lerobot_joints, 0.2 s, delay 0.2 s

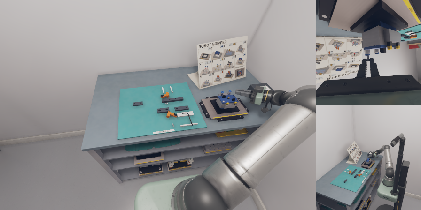R joints 66 56 10 74 61 85 52, 507 -411 123, 69 65 -31, -68 73 1, 9. Torso joints 531. Base. Head -9 49. Camera 10 138 660, 65 -10 -75, -15 -99 0
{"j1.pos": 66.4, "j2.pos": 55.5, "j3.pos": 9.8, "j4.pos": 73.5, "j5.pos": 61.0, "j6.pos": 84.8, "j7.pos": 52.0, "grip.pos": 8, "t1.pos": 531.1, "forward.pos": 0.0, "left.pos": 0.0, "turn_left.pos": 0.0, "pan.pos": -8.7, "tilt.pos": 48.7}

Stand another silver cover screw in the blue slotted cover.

{"j1.pos": 66.4, "j2.pos": 56.3, "j3.pos": 9.8, "j4.pos": 73.8, "j5.pos": 61.1, "j6.pos": 84.1, "j7.pos": 50.9, "grip.pos": 0, "t1.pos": 531.1, "forward.pos": 0.0, "left.pos": 0.1, "turn_left.pos": 0.0, "pan.pos": -8.8, "tilt.pos": 48.7}
